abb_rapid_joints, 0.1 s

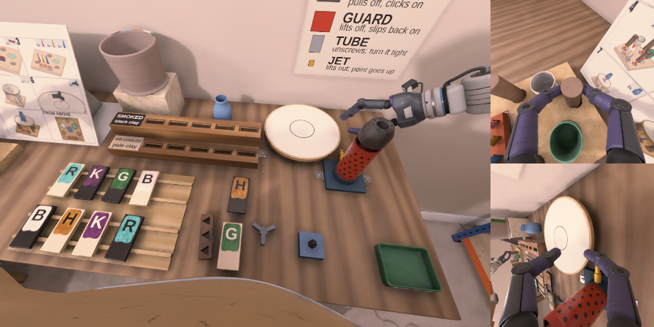R joints 99 43 -111 78 -30 34 -119, 530 -184 95, 20 72 -66, -5 -67 -74, 36, tips 0 -26 146, 0 26 147. L joints 129 102 -120 81 -53 -42 -149, 299 838 106, 28 71 -65, 93 -36 0, 29, tips 0 23 146, 0 -22 146. Torso joints 441. Base. Camera 96 15 478, 55 10 -83, 18 -98 0
T_ROB_R: MoveAbsJ [98.8,42.9,-111.4,77.9,-29.7,34.4,-119.4], vmax, fine, tool0;
T_ROB_R: g_MoveTo 36.1;
T_ROB_R: Set_thumb [0.0,-26.4,146.5];
T_ROB_R: Set_index [0.0,26.3,146.8];
T_ROB_L: MoveAbsJ [129.2,102.3,-120.2,81.2,-53.3,-42.0,-149.1], vmax, fine, tool0;
T_ROB_L: g_MoveTo 28.6;
T_ROB_L: Set_thumb [0.0,22.9,145.7];
T_ROB_L: Set_index [0.0,-22.3,146.3];
Set_torso [441.0];
Set_base [0.0,0.0,0.0];

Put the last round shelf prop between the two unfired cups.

T_ROB_R: g_MoveTo 36.5;
T_ROB_R: Set_thumb [0.0,-26.2,145.9];
T_ROB_R: Set_index [0.0,26.9,146.6];
T_ROB_L: MoveAbsJ [129.2,102.3,-120.1,81.2,-53.5,-42.1,-149.0], vmax, fine, tool0;
T_ROB_L: g_MoveTo 13.7;
T_ROB_L: Set_thumb [0.0,13.6,142.9];
T_ROB_L: Set_index [0.0,-9.4,142.5];
Set_base [0.0,-0.1,0.0];
